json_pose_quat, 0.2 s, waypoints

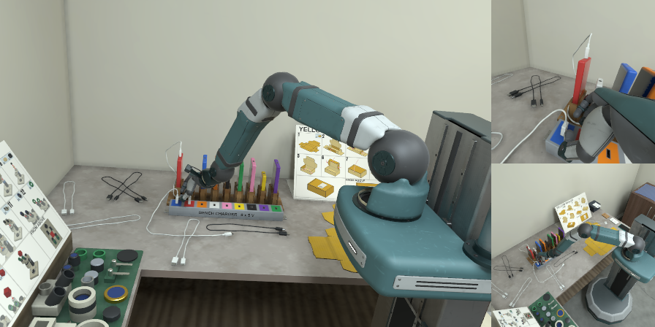R 529 -544 61, 56 -1 -83, 5 -100 5, 17, tips 17 25 107, 17 69 107, 6 44 78. Base. Camera 427 745 707, -8 -93 -37, -99 5 10
{"arm": {"position": [0.529, -0.544, 0.061], "rotation": [0.017, 0.955, 0.030, 0.294], "gripper": 0.017, "thumb": [0.017, 0.025, 0.107], "index": [0.017, 0.069, 0.107], "middle": [0.006, 0.044, 0.078]}, "base": [0.000, 0.000, 0.000]}

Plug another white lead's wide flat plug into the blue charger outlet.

{"arm": {"position": [0.508, -0.503, 0.134], "rotation": [0.013, 0.955, 0.037, 0.293], "gripper": 0.016, "middle": [0.006, 0.044, 0.074]}}
